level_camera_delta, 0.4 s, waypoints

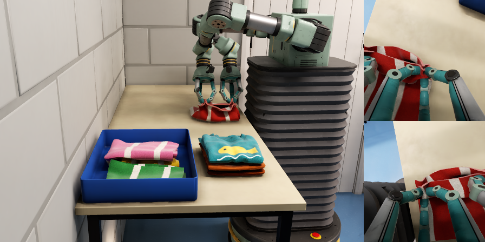R 218 417 1543, 4 88 -47, -75 34 57, 5, tips 0 -10 144, 10 5 143, -9 5 143. L 95 417 1533, 0 88 -48, -66 -36 -66, 7, tips 0 8 144, 12 -8 144, -10 -6 141. Base. Camera 506, 0 31 95, 100 -1 0

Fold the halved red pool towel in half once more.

R500502529481499498526t500526480i468482470m532482471 L500502526482500500518t500473480i467520470m527516477 B500500500
